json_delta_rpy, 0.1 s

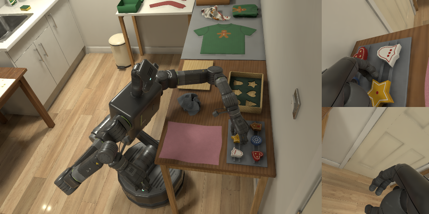R 388 -390 189, 0 0 -100, 100 8 0, 25, tips 15 26 125, 24 67 126, 6 67 125, -10 40 66, -21 39 59. L 615 140 31, 0 0 -100, -87 50 0, 61, tips 15 -9 124, 24 -85 125, 6 -85 125, -10 -40 66, -21 -39 59. Base. Camera 889 -725 1232, -47 52 -72, 82 55 -14

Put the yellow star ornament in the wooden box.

{"left": {"grip": 0.54, "thumb": {"thumb_x": -0.1, "thumb_y": -2.7, "thumb_z": 0.0}, "index": {"index_x": 0.0, "index_y": 2.5, "index_z": 0.0}, "middle": {"middle_x": 0.0, "middle_y": 2.4, "middle_z": 0.0}}}
